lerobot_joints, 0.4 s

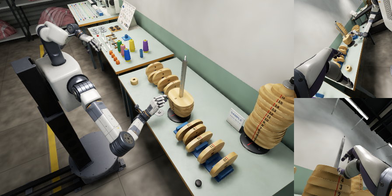R joints -5 66 -39 110 -89 -83 140, 490 -411 187, 97 -23 -1, -2 -13 99, 15, tips 15 26 124, 16 68 126, 7 44 68, -10 41 60, -22 40 54. L joints 6 69 26 130 121 -78 -26, 355 251 334, 12 -32 -94, -32 88 -34, 96, tips 15 12 123, 21 -106 124, 4 -106 125, -13 -107 122, -28 -104 102. Torso joints 593. Base. Camera -110 -998 998, 44 58 -69, 76 -65 -6
{"right_j1.pos": -4.7, "right_j2.pos": 65.9, "right_j3.pos": -39.0, "right_j4.pos": 110.4, "right_j5.pos": -89.1, "right_j6.pos": -83.3, "right_j7.pos": 140.0, "right_grip.pos": 16, "right_thumb_x.pos": 15.3, "right_thumb_y.pos": 25.8, "right_thumb_z.pos": 124.0, "right_index_x.pos": 15.7, "right_index_y.pos": 67.9, "right_index_z.pos": 125.7, "right_middle_x.pos": 6.8, "right_middle_y.pos": 44.0, "right_middle_z.pos": 68.1, "right_ring_x.pos": -10.0, "right_ring_y.pos": 40.9, "right_ring_z.pos": 59.8, "right_little_x.pos": -22.0, "right_little_y.pos": 40.5, "right_little_z.pos": 54.4, "left_j1.pos": 6.3, "left_j2.pos": 68.9, "left_j3.pos": 26.3, "left_j4.pos": 129.6, "left_j5.pos": 121.4, "left_j6.pos": -77.7, "left_j7.pos": -25.8, "left_grip.pos": 100, "left_thumb_x.pos": 15.0, "left_thumb_y.pos": 12.0, "left_thumb_z.pos": 123.1, "left_index_x.pos": 21.1, "left_index_y.pos": -105.7, "left_index_z.pos": 124.2, "left_middle_x.pos": 4.0, "left_middle_y.pos": -106.2, "left_middle_z.pos": 125.3, "left_ring_x.pos": -12.5, "left_ring_y.pos": -106.9, "left_ring_z.pos": 121.5, "left_little_x.pos": -28.1, "left_little_y.pos": -104.4, "left_little_z.pos": 102.2, "t1.pos": 593.1, "forward.pos": 0.0, "left.pos": 0.0, "turn_left.pos": 0.0}

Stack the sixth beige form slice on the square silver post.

{"right_j1.pos": 2.1, "right_j2.pos": 49.0, "right_j3.pos": -37.9, "right_j4.pos": 114.9, "right_j5.pos": -81.2, "right_j6.pos": -84.6, "right_j7.pos": 123.9, "right_grip.pos": 16, "right_thumb_x.pos": 14.6, "right_thumb_y.pos": 25.7, "right_thumb_z.pos": 124.7, "right_index_x.pos": 15.0, "right_index_y.pos": 68.2, "right_index_z.pos": 125.7, "right_middle_x.pos": 6.5, "right_middle_y.pos": 43.1, "right_middle_z.pos": 73.7, "right_ring_x.pos": -10.0, "right_ring_y.pos": 40.2, "right_ring_z.pos": 65.3, "right_little_x.pos": -22.0, "right_little_y.pos": 40.5, "right_little_z.pos": 57.4, "left_j1.pos": 6.3, "left_j2.pos": 68.8, "left_j3.pos": 26.3, "left_j4.pos": 129.6, "left_j5.pos": 121.4, "left_j6.pos": -77.7, "left_j7.pos": -25.9, "left_grip.pos": 100, "left_thumb_x.pos": 15.0, "left_thumb_y.pos": 11.9, "left_thumb_z.pos": 123.1, "left_index_x.pos": 21.1, "left_index_y.pos": -105.6, "left_index_z.pos": 124.2, "left_middle_x.pos": 4.0, "left_middle_y.pos": -106.2, "left_middle_z.pos": 125.3, "left_ring_x.pos": -12.6, "left_ring_y.pos": -106.9, "left_ring_z.pos": 121.5, "left_little_x.pos": -28.2, "left_little_y.pos": -104.4, "left_little_z.pos": 102.2, "t1.pos": 593.1, "forward.pos": 0.0, "left.pos": 0.0, "turn_left.pos": 0.0}
